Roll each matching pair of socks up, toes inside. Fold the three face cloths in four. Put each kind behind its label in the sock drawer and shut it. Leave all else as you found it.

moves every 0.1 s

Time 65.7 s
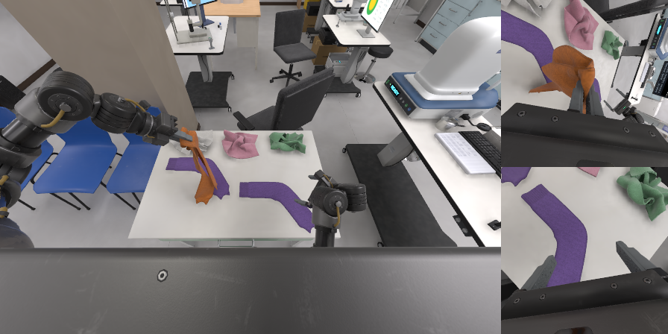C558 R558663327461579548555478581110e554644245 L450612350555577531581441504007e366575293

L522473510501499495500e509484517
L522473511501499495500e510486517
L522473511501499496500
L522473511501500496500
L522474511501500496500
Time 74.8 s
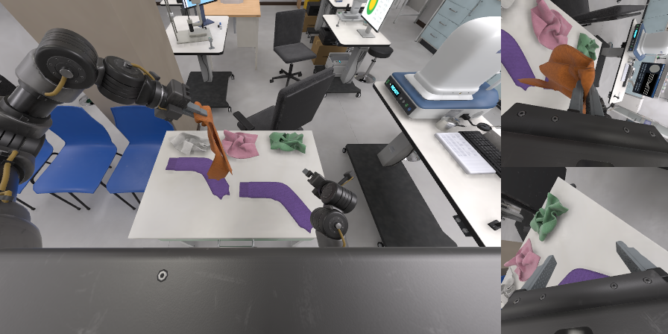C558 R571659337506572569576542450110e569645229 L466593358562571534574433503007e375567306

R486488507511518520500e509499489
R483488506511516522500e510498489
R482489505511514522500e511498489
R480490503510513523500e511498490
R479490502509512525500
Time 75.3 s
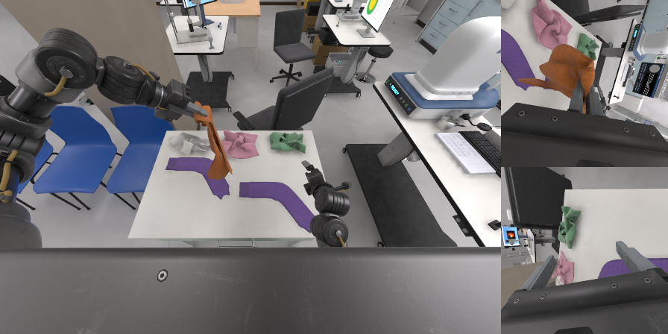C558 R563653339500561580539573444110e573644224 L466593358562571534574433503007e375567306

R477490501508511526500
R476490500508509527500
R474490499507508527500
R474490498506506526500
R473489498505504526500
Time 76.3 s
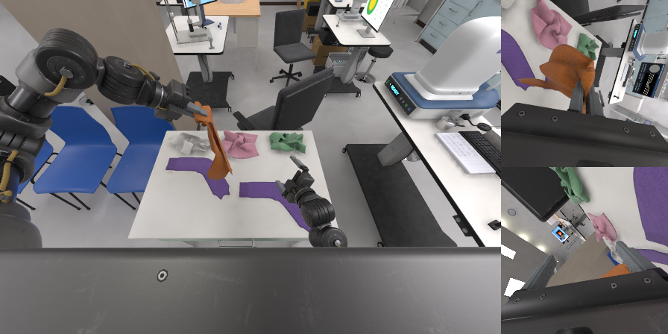C558 R535642338469534589459580455110e580642219 L466593358562571534574433503007e375567306

R464484498504492522500e508501507
R465484497504491520500e507501508
R466483496504490518500
R468485495503490516500
R471486494503490515500
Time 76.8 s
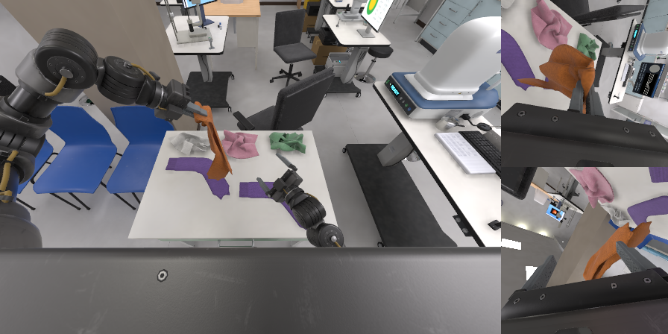C558 R518634336447516584443566452110e583643223 L466593358562571534574433503007e375567306

R475488494502491513500
R479490493501492511500
R484492494500493508500
R489494495500495506500
R493497497501497503500e498501502
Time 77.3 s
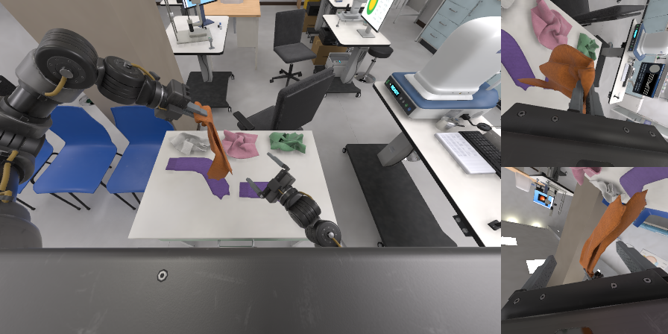C558 R509630333437506577439557445110e585643227 L466593358562571534574433503007e375567306

R497499499e497501499
hold
hold
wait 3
R493498499499501501500
R486497500498503502494
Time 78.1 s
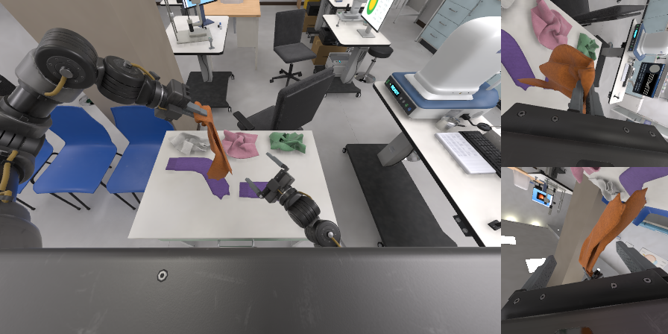C558 R508630333436505577439557445110e583643227 L466593358562571534574433503007e375567306

R476495501497505503500
R470494502497507503495
R468492503497508503500
R470493504497508503500
R481495503498505502500e472497498
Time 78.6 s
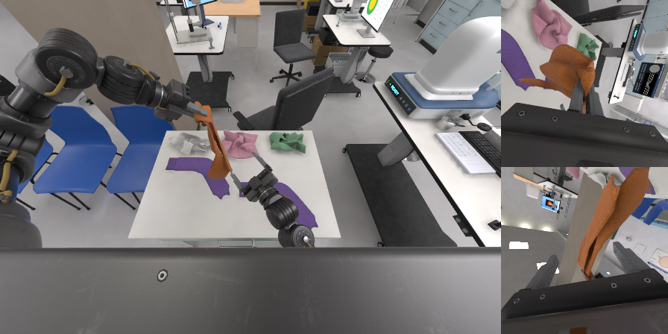C558 R494627334445506583430551450100e559643222 L466593358562571534574433503007e375567306

R493499501499502501500e502501507
R499500501499501501496e515504512
R491498504498503502500e492500507
R480495505498505503500e475498505
R480495504498505502500e486500511
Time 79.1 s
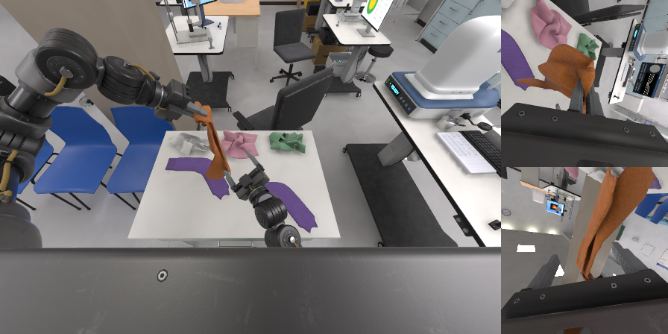C558 R488625336449507586426547452096e554643225 L465593358562571534574433503007e374567306

Re511504519
Re524506524
R502500501500500500493e523505524
R492498505499504503500e496501516
R480495509498507505500e468496506
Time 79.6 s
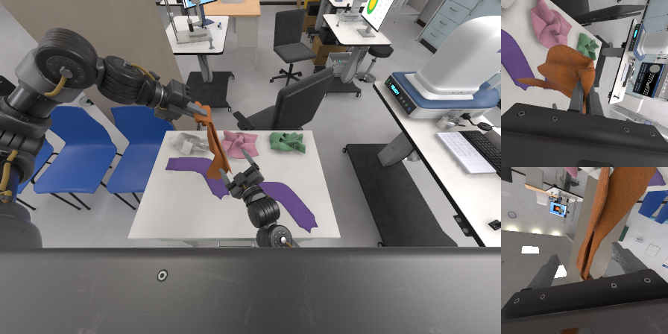C558 R485625337453507588423546455091e559645235 L465593358562571534574433503007e374567306

R479495507498506504500e473497510
R488497503499503502500e500501522
Re519503533
Re522501536
R503500500500500500494e521499538
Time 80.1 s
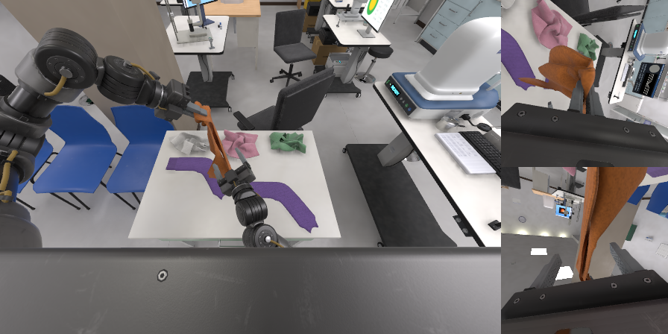C558 R481624339457507590419542459089e559645246 L466593358562570534574433503007e375567306

R493499505499503502500e501497529
R481497513498507504500e470495512
R480496514497508505500e464494507
R489498507e485495518
Re506495531
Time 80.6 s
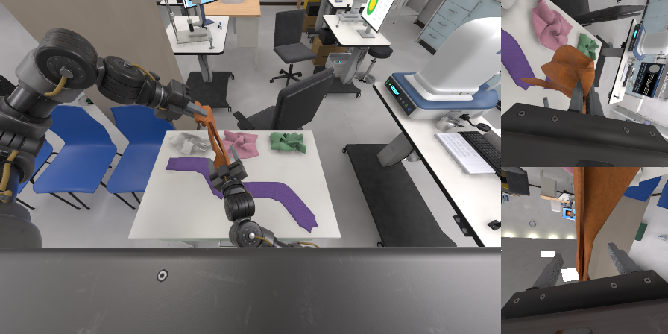C558 R475623343464507593414536464083e553642256 L466593358562570534574433503007e376567306

Re513494537
Re511491539
R497500504500501500495e504490534
R490499512499503502500e489492521
R485499521497504503492e480492513
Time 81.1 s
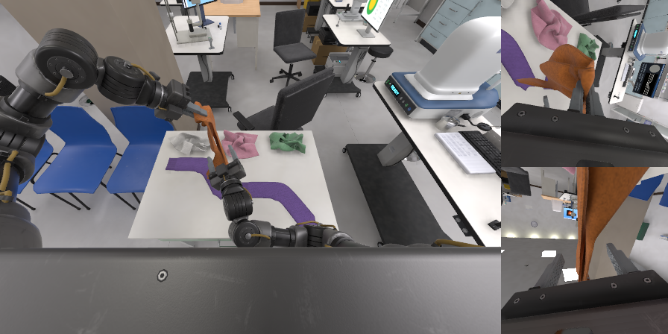C558 R474623344465507593413536465078e554639272 L466593358562571534574433503007e374567306

R484500526497502503500e482489520
R487500530497501502497e489487526
R490501533497500502500e493487525
R491500532e493489520
R494500526498500501500e495492513
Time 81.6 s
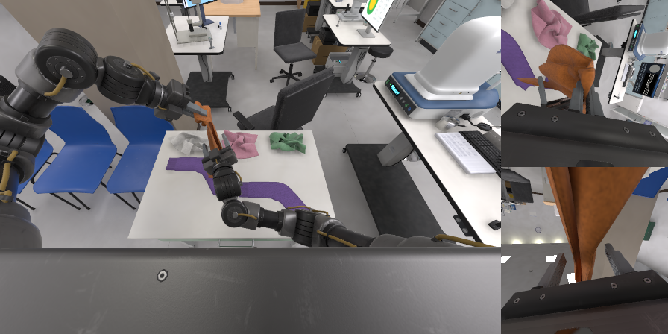C558 R467623359468510594411530466072e548633282 L466593358562571534574433503007e375567306

R497500518e496497505
R499499509499500501500e498499500
R500500502500500501497
hold
hold
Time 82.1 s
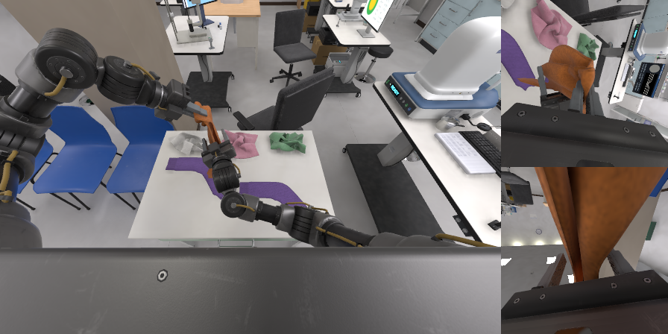C558 R466623364468511594410529466069e546632283 L466593358562571534574433503007e375567306

hold
hold
hold
hold
hold
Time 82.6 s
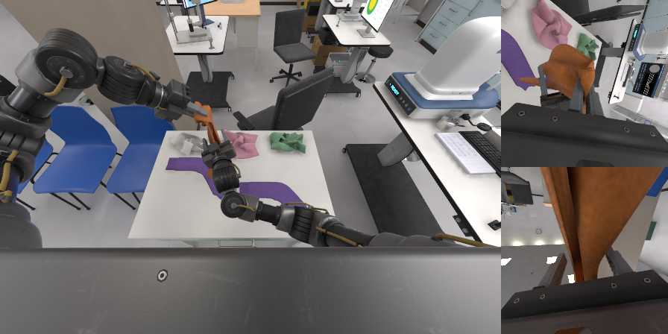C558 R466623364468510594410529466069e547632283 L466593358562571534574433503007e375567306

hold
hold
hold
hold
hold
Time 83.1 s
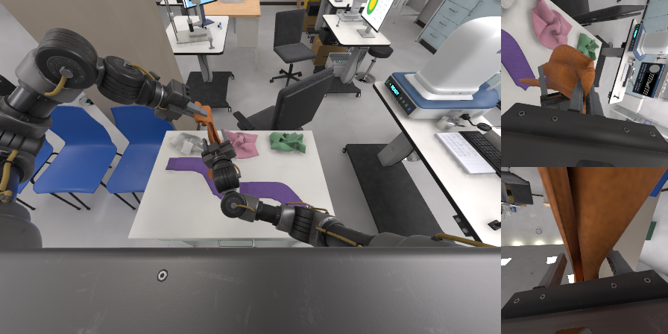C558 R466623364468510594410529466069e547632283 L466593358562571534574433503007e375567306

hold
hold
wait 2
R500500500500500499487
R500501500499500499460
R500504500499500499460
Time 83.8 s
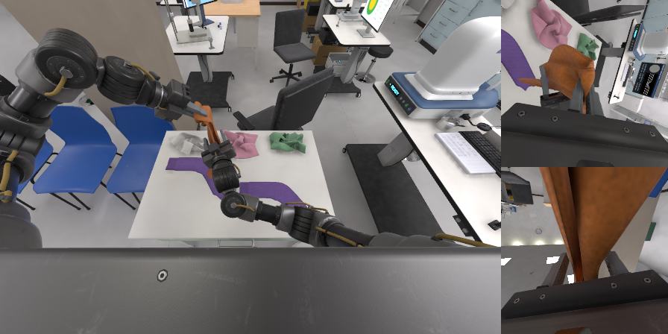C558 R466623364468511594411529466054e546632283 L466593358562571534574433503007e375567306

R501506499499500500468
R502509499498500499500
R502511498496500499496
R503515497495500498500
R503518495495500498500
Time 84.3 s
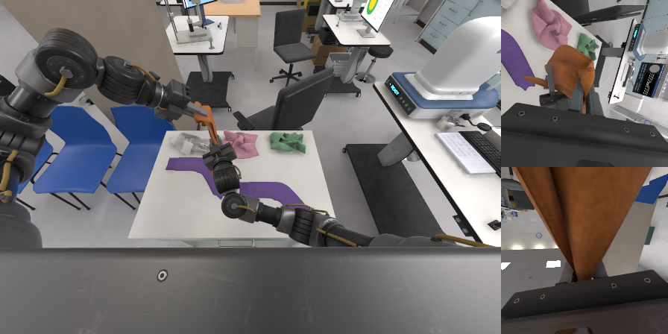C558 R467628364468516593411529465021e547633281 L466593358562571534574433503007e375567306

R504520494494500498500e505504496
R504521494494500498500e506503496
R504519494495500498500
R504519494495500499500
R504518494495500499500
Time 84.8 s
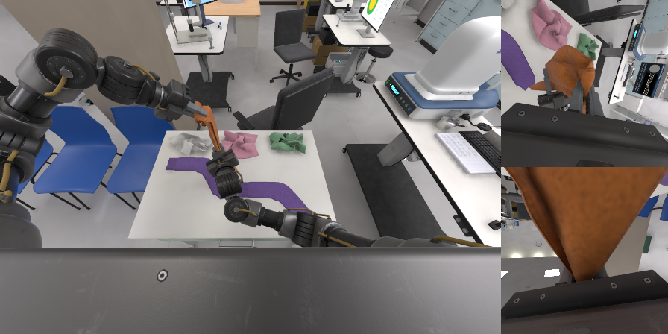C558 R469638361469525592412529462021e549635279 L466593358562571534574433503007e375567306

R504518494495500498500
R504517494496500498500
R504517495496500499500e505503497
R503515495496500499500
R502510497497500499500
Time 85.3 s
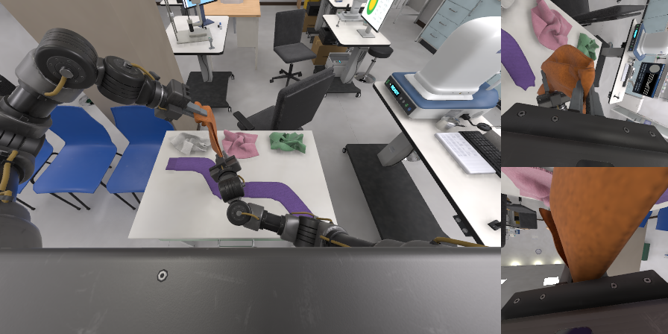C558 R471646358469533589413528460021e550636276 L466593358562571534574433503007e375567306

R501505498498500499497
R501502499499500500496
R501500499500500500510
R501500500500500500503
hold
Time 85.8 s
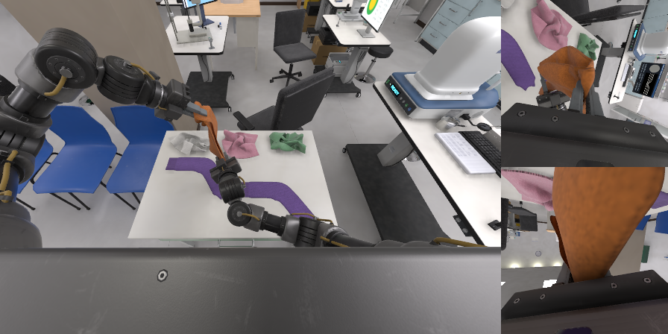C558 R471647358470535589413528459030e551636276 L466593358562571534574433503007e375567306

hold
hold
hold
hold
hold
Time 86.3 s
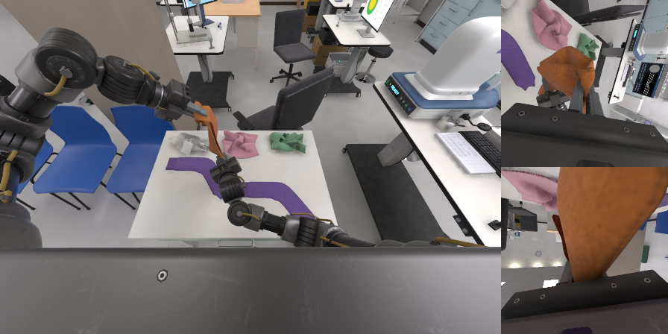C558 R471647358470535589413528459020e551636276 L466593358562571534574433503007e375567306

hold
hold
hold
hold
hold
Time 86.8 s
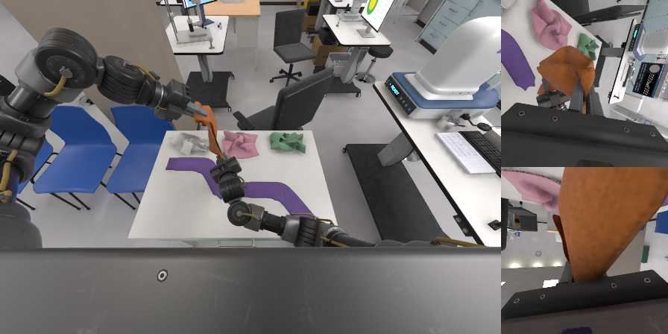C558 R471647358470535589413528459020e551636276 L466593358562571534574433503007e375567306

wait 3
R500502498
R501505497499500500500
R502508495497500499500
R503510494496500499500
R503511493496500499500e500503490
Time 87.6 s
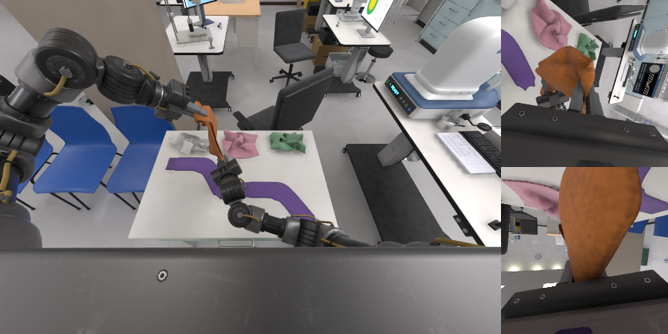C558 R472651356470538587413527458020e551637274 L466593358562571534574433503007e375567306

R503512493497500499500
R502511493497500499500
R503512493496500499500e500504490
R503512493496500499500
R503511493496500499500
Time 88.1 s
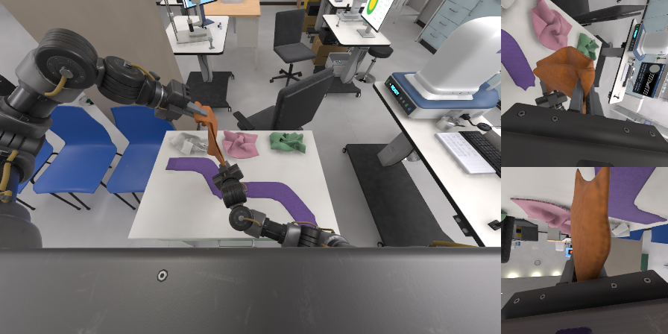C558 R473657352471544585414526457020e551639269 L466593358562571534574433503007e375567306

R503509495497500499500
R502507496
R501504498
hold
hold
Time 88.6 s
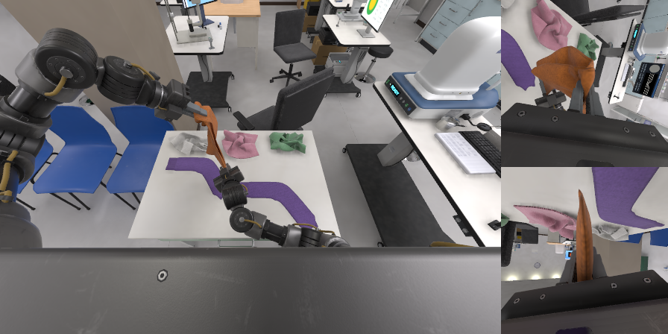C558 R474659351471546584414526456020e551639268 L466593358562571534574433503007e375567306

hold
hold
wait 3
R501499497
R502497494499500500497e498502492
R503496492499500500496
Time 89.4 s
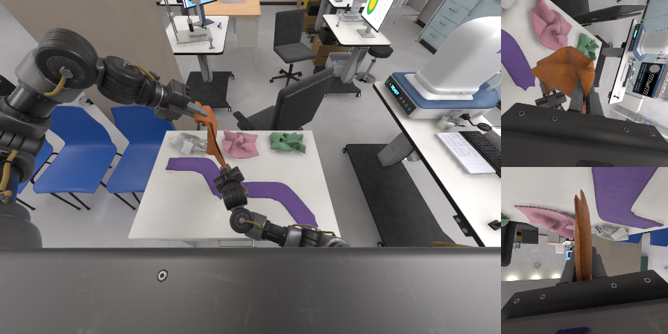C558 R474659350471547584414526456020e551640266 L466593358562571534574433503007e375567306

R503495492500500500490
R502497494501500500492
Re497501492
R500499500500500500497
R500500499
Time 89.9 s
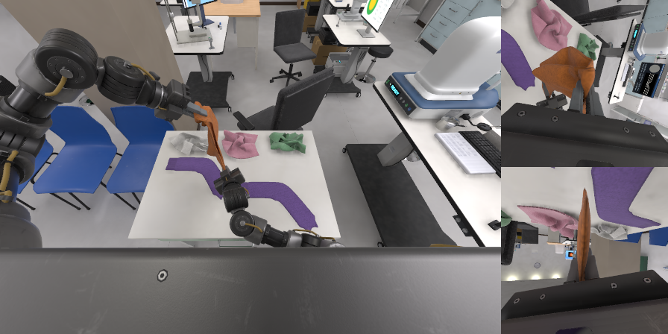C558 R475657348471546584414526456004e551641263 L466593358562571534574433503007e375567306

R501500499500500500503
R501500500500500500495
hold
hold
hold
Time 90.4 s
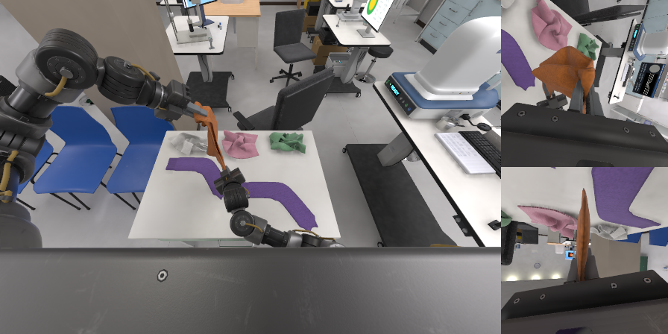C558 R475657348471547584414526456004e551641263 L466593358562571534574433503007e375567306

hold
hold
hold
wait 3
R500500500501499496500 L501500500
R501500500503497493500 L503499499499500500500
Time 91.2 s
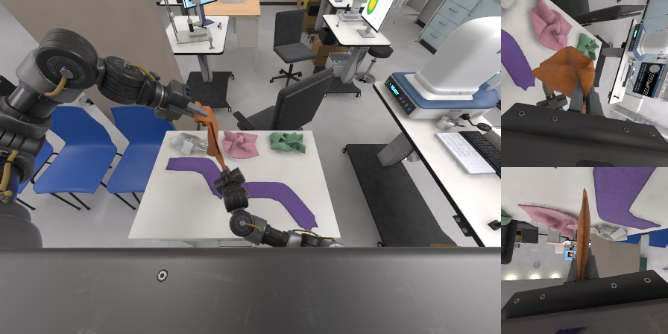C558 R475657348472547584415529455004e551641263 L466593358562571534574433503007e375567306

R501499501505495488500 L504499499
R503499502506494485500 L505498499
R503498502507494483500 L506499499499501500500
R503498502507494482500e501497512 L506498499e502493503
R502498502507493482500 L505498499498501500500e500492502
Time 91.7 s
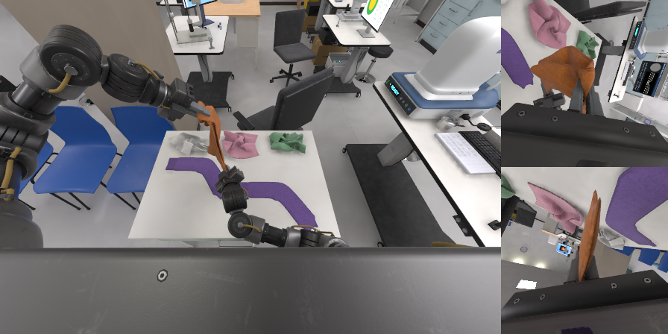C558 R476657349475544586431554452004e551640267 L468592358562571532574433504007e377565308

R502498502507493482500 L504498499e500491502
R502498502506493483500 L505499498e501494502
R502498502507494483500 L506499498499501499500
R502498502507493483500 L506498498
R502499501507493482500 L505498499
